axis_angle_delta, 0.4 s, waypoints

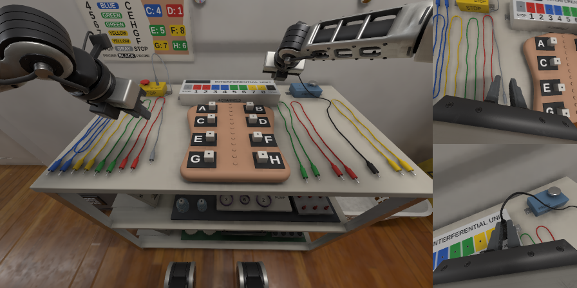R 696 -218 110, 75 -17 -64, -22 -98 0, 10. L 450 188 113, 53 -13 -84, -24 -97 0, 20. Base. Head 0 46. Camera 121 0 344, 70 0 -72, 0 -100 0

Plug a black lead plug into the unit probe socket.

right position: 0.0 0.0 0.0; gripper: 0.0
left position: -2.0 -0.6 -1.0; rotation: 0.17 0.95 0.28 21.0
base: 0.0 0.0 0.0
